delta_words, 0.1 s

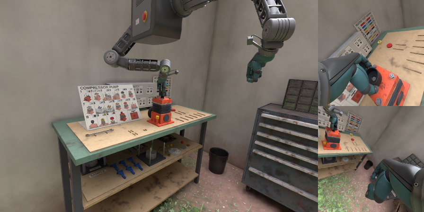R 408 43 688, 0 100 0, 23 0 97, 7, tips 17 31 106, 18 62 107, 7 44 74, -10 40 66. L 39 184 1155, 3 100 0, 22 -1 -98, 49, tips 15 -15 124, 24 -79 125, 6 -78 125, -10 -40 62. Base. Camera 425, 2 24 97, 100 -6 0

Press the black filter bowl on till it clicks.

R right 0 close 1t500500500i500500500m500500499r500500500 L right 0 close 15t502474495i499515498m500514497r500500497 B500500500
